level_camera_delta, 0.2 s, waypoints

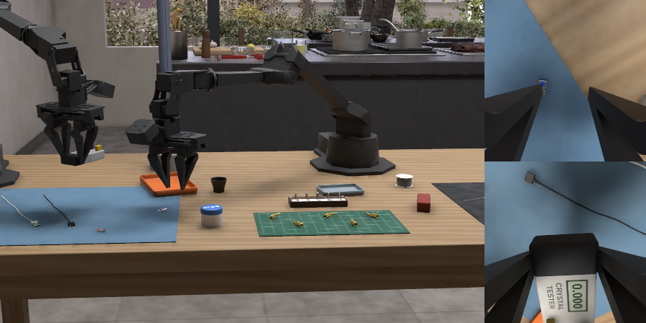R -330 296 1289, 5 100 4, -84 2 55, 41. L -137 355 1309, 3 100 -2, 85 -4 -53, 35. Camera 413, 0 23 97, 100 0 0

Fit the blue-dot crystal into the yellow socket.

R494496500500500500496 L493502499500500500501
